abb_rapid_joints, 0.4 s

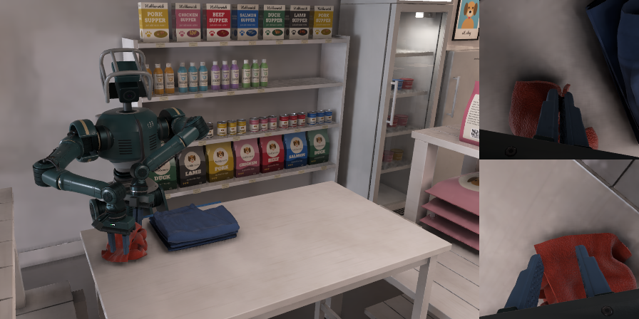R joints 85 42 -89 73 -93 86 -97, 560 -282 955, 0 0 -100, -79 -62 0, 39. L joints 104 -9 -115 89 -85 54 44, 395 -143 939, 15 -18 -97, 79 62 1, 4. Torso joints 430. Base. Camera 1824 -727 1723, -75 57 -33, 60 80 1
T_ROB_R: MoveAbsJ [84.7,41.8,-89.0,73.0,-92.9,86.3,-96.7], vmax, fine, tool0;
T_ROB_R: g_MoveTo 38.8;
T_ROB_L: MoveAbsJ [103.7,-8.5,-115.2,88.7,-84.9,54.2,44.0], vmax, fine, tool0;
T_ROB_L: g_MoveTo 4.3;
Set_torso [430.1];
Set_base [0.0,0.0,0.0];

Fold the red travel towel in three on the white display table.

T_ROB_R: MoveAbsJ [82.5,41.7,-89.5,72.5,-93.8,84.0,-96.4], vmax, fine, tool0;
T_ROB_L: MoveAbsJ [103.7,-8.5,-115.2,88.7,-84.9,54.2,43.9], vmax, fine, tool0;
T_ROB_L: g_MoveTo 0.0;
